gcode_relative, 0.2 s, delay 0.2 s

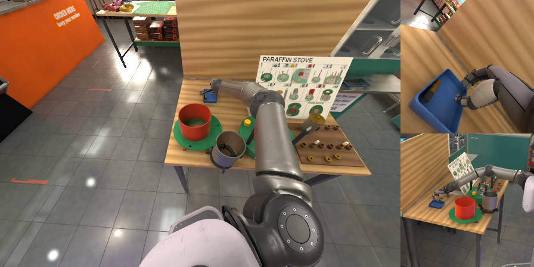R 721 -353 41, 29 -11 -95, 89 -33 31, 22, tips 13 22 104, 20 57 105, 5 57 105, -8 34 55. Base. Head -22 55. Camera 118 -29 562, 53 -21 -82, -38 -93 0

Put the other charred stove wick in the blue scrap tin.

G91 G1 X-11.3 Y-4.3 Z29.2 A0.0 B0.5 C0.5 S22.7
